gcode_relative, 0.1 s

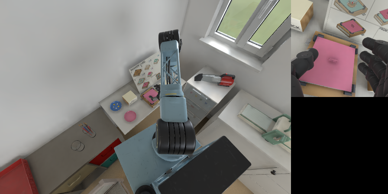R 563 -275 118, 81 15 -57, 34 -91 24, 87, tips 0 -57 176, 30 54 178, 0 54 178, -30 55 179. Camera 0 168 1133, 46 -28 -84, -52 -85 0

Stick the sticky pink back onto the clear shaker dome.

G91 G1 X-12.5 Y-4.8 Z15.0 A0.0 B0.0 C0.0 S107.1
M100 (thumb) 0.0 -3.3 -0.2
M100 (index) 0.0 3.6 0.0
M100 (middle) 0.0 3.4 0.0
M100 (ring) 0.0 4.1 0.5
